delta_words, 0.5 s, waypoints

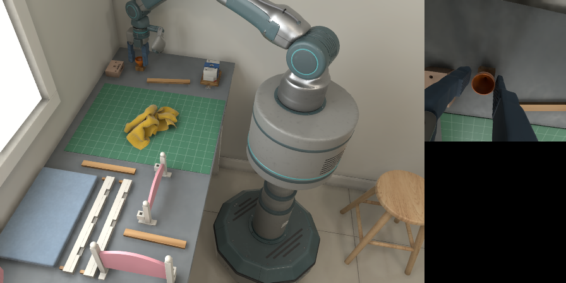R -257 918 1312, 0 100 -1, 96 0 -28, 47. Base. Camera 958, 3 73 68, 100 -5 0

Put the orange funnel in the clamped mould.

R right 0 close 11 B500500500
